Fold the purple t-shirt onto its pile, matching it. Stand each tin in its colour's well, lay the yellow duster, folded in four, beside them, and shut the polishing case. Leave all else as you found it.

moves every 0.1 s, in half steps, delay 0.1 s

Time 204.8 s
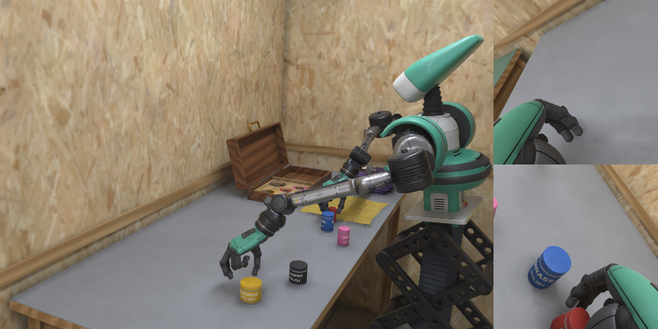C515 R583663683500600500405500468028t515523624i524566625m506567625r490540567l478539560e642598768 L501664565500600500599500515050t515487625i523423625m506422625r490460566l478461560e603585549

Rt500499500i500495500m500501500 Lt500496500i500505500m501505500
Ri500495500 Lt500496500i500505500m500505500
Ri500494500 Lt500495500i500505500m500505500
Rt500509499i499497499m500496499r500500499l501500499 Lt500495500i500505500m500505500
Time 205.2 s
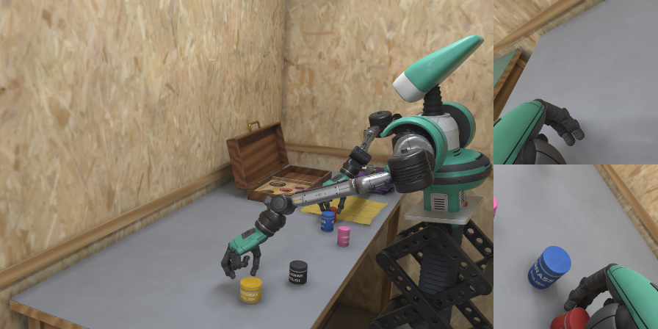C515 R583663683500600500405500468026t515523624i524561626m506567626r490540567l478539560e642598768 L501664565500600500599500515039t515482625i523429625m507428625r490460566l478461560e603585549

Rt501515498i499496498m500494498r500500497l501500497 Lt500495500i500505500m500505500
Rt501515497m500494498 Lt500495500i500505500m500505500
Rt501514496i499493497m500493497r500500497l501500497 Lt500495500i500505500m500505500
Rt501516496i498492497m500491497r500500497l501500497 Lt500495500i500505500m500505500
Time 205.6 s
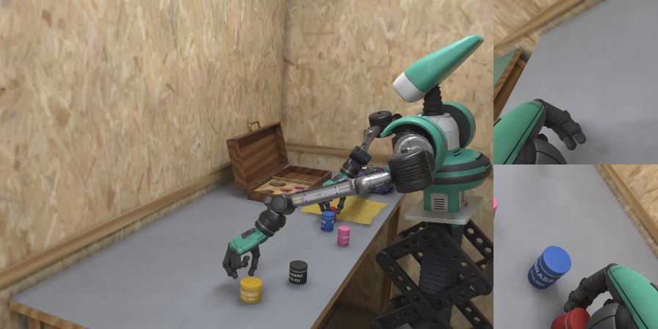C515 R583663683500600500405500468022t515526624i524560625m506566625r490540564l479539558e642598768 L501664565500600500599500515027t515476625i524435626m506434625r490460566l478461560e603585549

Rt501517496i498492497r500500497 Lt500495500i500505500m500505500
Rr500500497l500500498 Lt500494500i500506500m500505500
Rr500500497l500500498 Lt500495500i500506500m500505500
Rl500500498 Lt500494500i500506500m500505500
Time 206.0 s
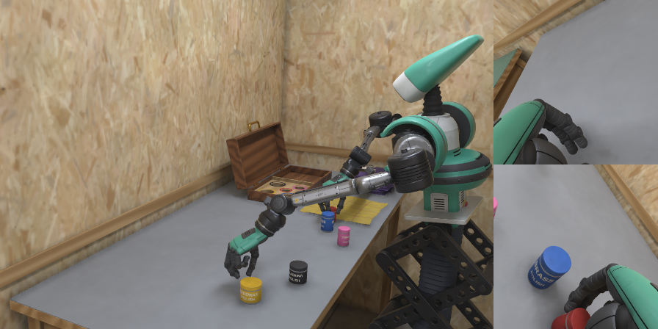C515 R583663683500600500405500468021t515526624i523559625m506566625r490540561l479539555e642598768 L501664565500600500599500515015t515470625i524441626m506440625r490460566l478461560e603585549

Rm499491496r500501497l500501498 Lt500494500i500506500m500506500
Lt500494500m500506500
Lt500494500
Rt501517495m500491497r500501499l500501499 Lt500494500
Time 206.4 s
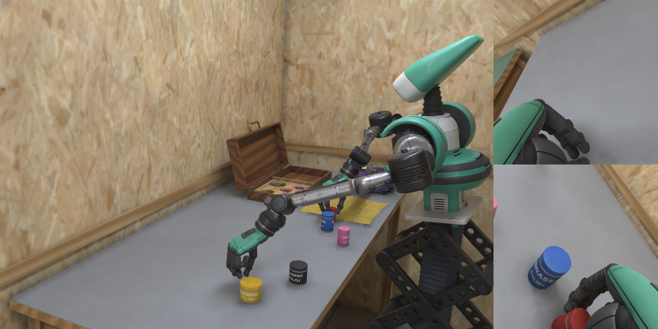C515 R583663683500600500405500468021t515526624i523559625m506566625r490541558l479540552e642598768 L501664565500600500599500515001t515463625i524448626m506447626r490460566l478461560e603585549

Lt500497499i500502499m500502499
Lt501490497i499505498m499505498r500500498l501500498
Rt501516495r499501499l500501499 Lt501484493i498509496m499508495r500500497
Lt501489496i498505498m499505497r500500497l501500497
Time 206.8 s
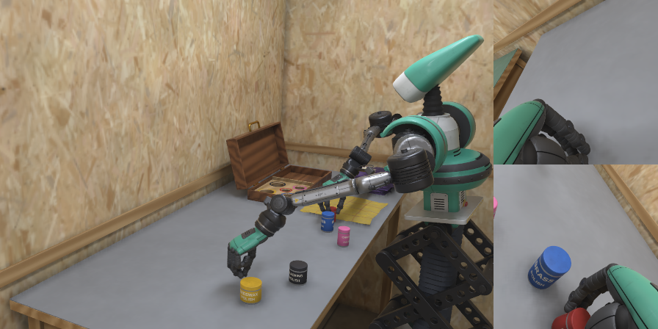C515 R583663683500600500405500468021t515526624i523559625m506566625r490541557l478541551e642598768 L501664565500600500599500515000t515459624i524450625m506450625r490460566l479461559e603585549

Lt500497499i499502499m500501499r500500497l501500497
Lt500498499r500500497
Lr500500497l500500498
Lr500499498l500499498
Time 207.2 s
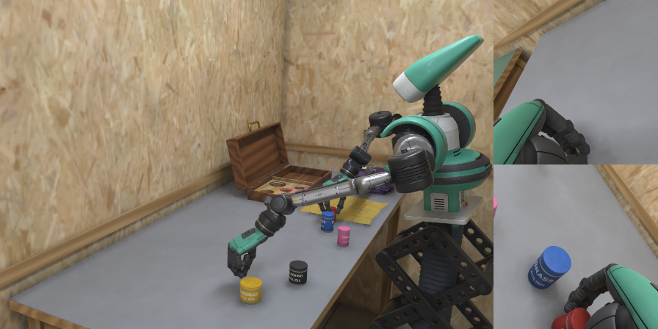C515 R583663683500600500405500468021t515526624i523559625m506566625r490542556l478542551e642598768 L501664565500600500599500515000t515458624i524450625m506450625r490460563l479461556e603585549

Ll500499499
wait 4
R500492500 L500494502t500501500i500498501m500497501r500500501l500500501
R500484500 L500486502t500518503i502484503m501485503r500500502l500500502e508508497
R500470502 L500476502t500537502i501462502m501467503r500502503e510506497
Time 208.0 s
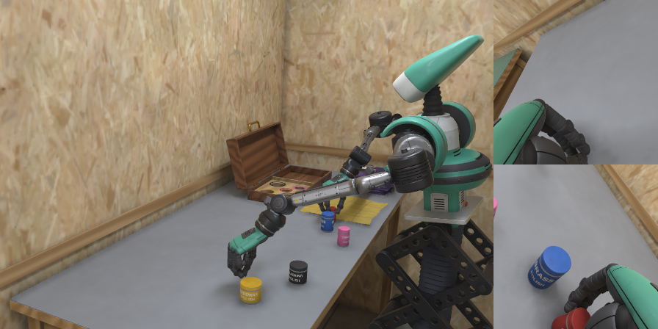C515 R583662683500600500405500468021t515526624i523559625m506566625r490542556l478542551e642598768 L501663565500600500599500515000t515459624i524449625m506450625r490459560l479459554e603585549

R499458504 L500468502t500540500i501460500m500458500r500502503
R494452515500504500500t500516496i499494498m500490496r500501500 L500464502i499472498r500501503l500500502
R487450526500506500500t500517495i499493498 L500462500500498500500i498487497m499484497
R483458539500510500500t500520494i499492497m500489495 L501466496
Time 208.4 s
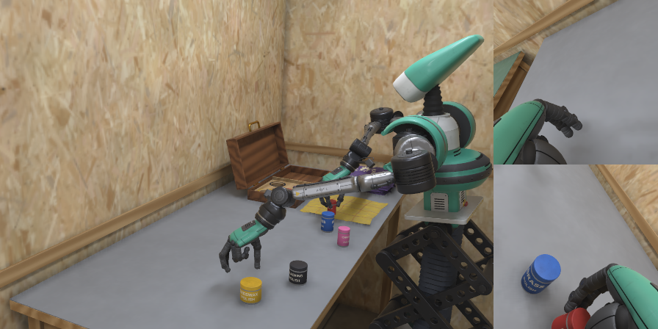C515 R582655685500600500405500469021t515526624i523559625m506566625r490542556l478542551e643593769 L501657565500600500599500515074t515498625i525409627m507409627r490461564l479460557e605586549

R480464547500512500500t501522493i498491497m500487495e522472517 L503470492500496500500r500499501l500501501
R477468555500512500500t501524492m500487494 L505474489500496500500i500499500
R475472558500512500500 L505478489500496500500
R473478560500514500500 L506482487500496500500l500500501
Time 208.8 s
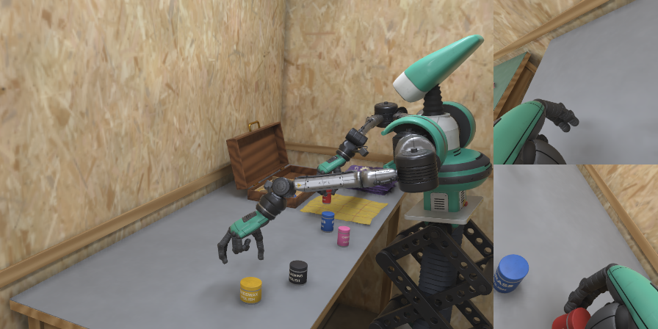C515 R578647694500600500403500477020t515527624i523558625m506566625r490543556l478542551e648588772 L502651564500600500599500517083t515502625i523404625m506404625r490460566l478460558e607585548

R471482560500514500500 L506484485500496500500
R471486560500514500500 L506488483500496500500l501500501
R469492560502514500500t501519494i499492497m499488495 L508492481500496500500
R467498561502514500500t501515496i500494498m500490496e513494508 L509496479
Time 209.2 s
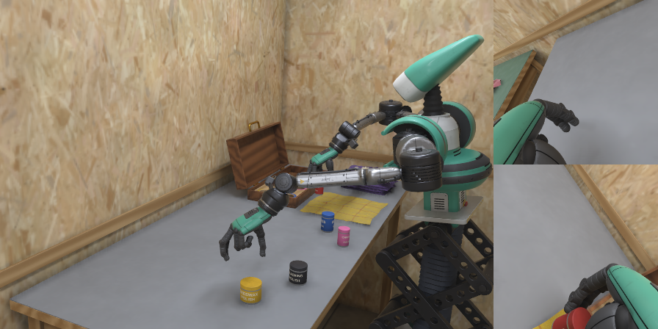C515 R572643706500600500401500486020t514527624i523558625m506566625r490543556l478542551e653587775 L503648561500600500598500520083t515502625i523404625m506404625r490460566l478460559e609584548

R468500563500514500500e511494507 L511496478500498500500
R467502561500512500500i499495498 L511498478500496500500
R467502561500512500500 L511498478
R466502563500514500500 L511500476500496500500
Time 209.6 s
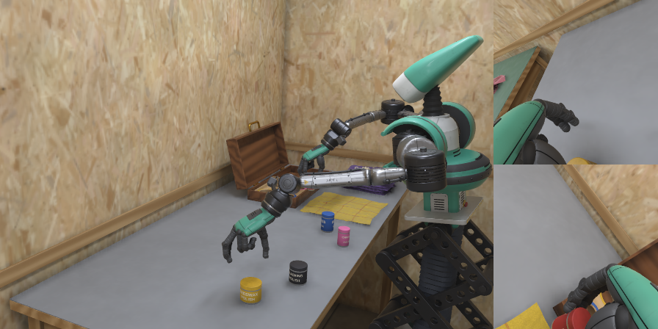C515 R566643719500600500400500496020t514527624i524558625m507566625r490543556l478542551e655586776 L505647557500600500598500522083t515502625i523404625m506404625r490460566l479460560e612585547

R466502563500514500500 L513500476
R467504561500514502500 L513500476500498500500
R467504561502512502500e498498498 L511500478500498500500
R467506561502512500500 L510502481500496500500
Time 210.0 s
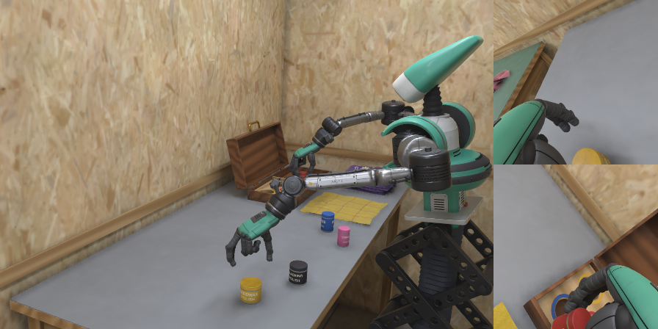C515 R558644732500600500400500505021t514527624i524558625m507566625r490543556l478542551e655588777 L507647552500600500597500524083t515502625i523404625m506404625r490460566l479460560e614584547

R467508559500512500500 L508502481
R469518554500512500500t502519494m499488495 L504506481
R468520552500512502500t502516496i499496499m499489496 L502508486500498500500
R472524546500510502500t502517495i499495498 L499512490
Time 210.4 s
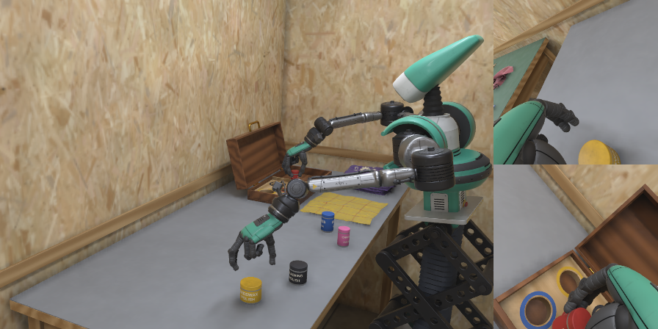C515 R552646744500600500401500514020t514527624i524558625m506566625r490543556l478542551e654589776 L509648548500600500597500526083t515502625i523404625m506404625r490460566l479460560e616584547

R477524539500508500500t501516496i499495499 L495514493
R483518526 L496512497
R490512515 L498506498
R497506506502502502500i499495498 L500502500
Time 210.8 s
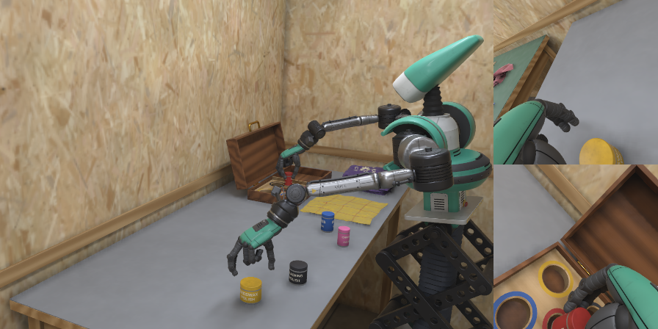C515 R547651752501600500402501519020t515527624i524558625m506566625r490543556l478542551e651591774 L508651546500600500596500527083t515502625i523404625m506404625r490460566l479460560e615584547

hold
hold
R500498500
hold
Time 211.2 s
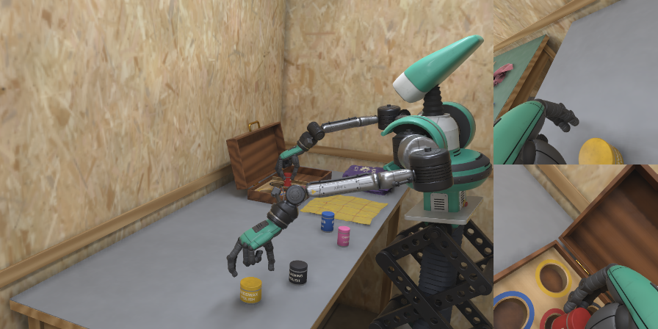C515 R546652753500600500402500520020t515527624i524558625m506566625r490543556l478542551e651592774 L508651546500600500596500527083t515502625i523404625m506404625r490460566l479460560e614584547

hold
hold
R500496498
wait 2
R500500500
R500500500498500500500
